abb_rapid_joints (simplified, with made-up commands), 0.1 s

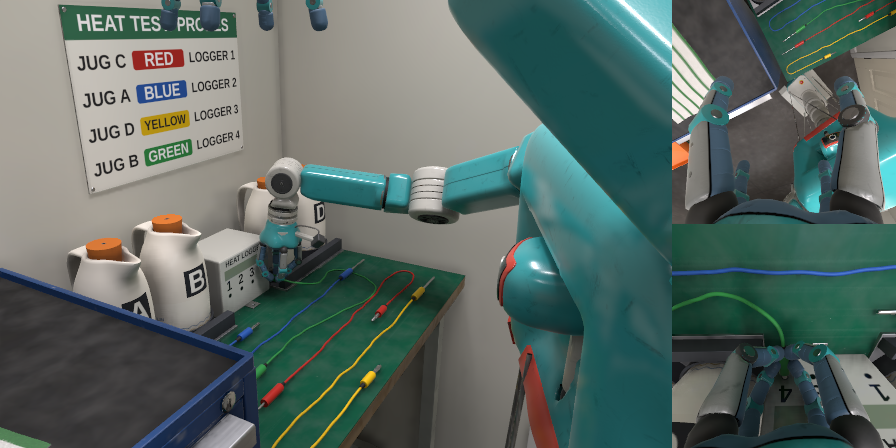R joints 40 52 -20 67 55 -91 -21, 539 -500 53, 11 -3 -99, 89 45 9, 9, tips 0 -8 121, 9 0 121, 0 14 123, -14 0 123. L joints 145 9 -114 22 -24 116 -45, 416 -36 543, 0 0 -100, 0 -100 0, 126, tips 0 73 123, 73 0 123, 0 -73 123, -73 0 123. Torso joints 412. Base. Camera 230 468 532, 18 -92 -34, -98 -19 0
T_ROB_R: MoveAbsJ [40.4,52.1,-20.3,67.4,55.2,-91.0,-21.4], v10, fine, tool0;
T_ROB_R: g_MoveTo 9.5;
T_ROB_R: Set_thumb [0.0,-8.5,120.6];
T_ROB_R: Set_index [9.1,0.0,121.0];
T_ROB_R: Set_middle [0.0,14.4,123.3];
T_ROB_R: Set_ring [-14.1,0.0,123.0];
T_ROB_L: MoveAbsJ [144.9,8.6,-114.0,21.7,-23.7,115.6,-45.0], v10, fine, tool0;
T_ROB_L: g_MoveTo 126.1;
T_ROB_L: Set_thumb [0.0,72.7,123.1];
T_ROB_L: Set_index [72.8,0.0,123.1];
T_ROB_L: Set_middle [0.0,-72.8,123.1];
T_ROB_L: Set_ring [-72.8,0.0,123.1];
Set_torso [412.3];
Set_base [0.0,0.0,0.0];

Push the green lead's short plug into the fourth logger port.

T_ROB_R: MoveAbsJ [42.5,51.1,-20.7,63.3,54.1,-88.6,-23.5], v200, fine, tool0;
T_ROB_R: g_MoveTo 0.0;
T_ROB_R: Set_thumb [0.0,-2.2,117.2];
T_ROB_R: Set_index [-3.5,0.0,113.4];
T_ROB_R: Set_middle [0.0,-4.3,112.3];
T_ROB_R: Set_ring [4.3,0.0,112.6];
T_ROB_L: MoveAbsJ [143.8,6.5,-114.3,17.2,-24.0,117.5,-46.1], v200, fine, tool0;
Set_base [0.1,0.0,0.0];
